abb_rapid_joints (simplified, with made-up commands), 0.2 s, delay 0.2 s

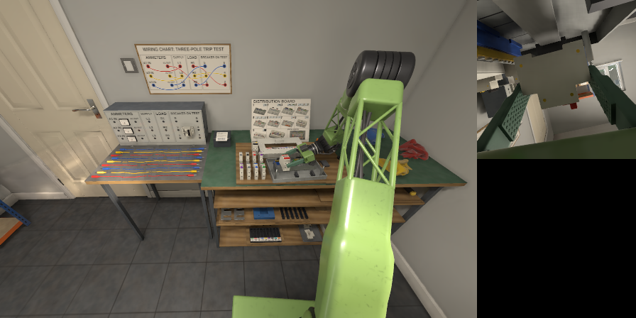R joints 17 48 104 56 80 25, 788 -20 90, -15 90 -41, -99 -16 0, 80. Torso joints 581. Base. Head 3 38. Camera 26 200 694, 78 4 -62, 6 -100 0
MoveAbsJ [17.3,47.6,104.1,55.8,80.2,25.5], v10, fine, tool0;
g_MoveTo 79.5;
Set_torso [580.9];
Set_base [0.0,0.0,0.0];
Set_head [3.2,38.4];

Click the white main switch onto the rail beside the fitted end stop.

MoveAbsJ [16.4,48.0,105.0,56.8,79.2,24.6], v80, fine, tool0;
g_MoveTo 63.7;
Set_base [0.0,-0.2,0.0];
